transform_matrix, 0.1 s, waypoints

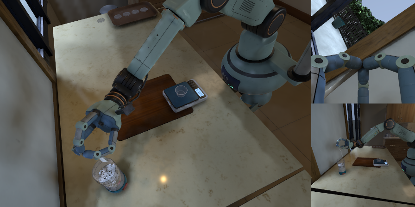R 731 296 296, 64 76 11, 65 -62 44, 5, tips 0 -12 132, 8 4 132, -10 6 131. Camera 606 503 659, -17 -58 -79, -92 38 -8
matrix: -0.401 0.653 0.643 0.731 0.207 -0.619 0.758 0.296 0.892 0.437 0.113 0.296; gripper: 0.005; thumb: 0.000 -0.012 0.132; index: 0.008 0.004 0.132; middle: -0.010 0.006 0.131

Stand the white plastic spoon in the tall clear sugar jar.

matrix: -0.416 0.645 0.641 0.734 0.198 -0.624 0.756 0.294 0.887 0.442 0.132 0.245; gripper: 0.002; thumb: 0.000 -0.011 0.131; index: 0.007 0.004 0.131; middle: -0.008 0.005 0.130
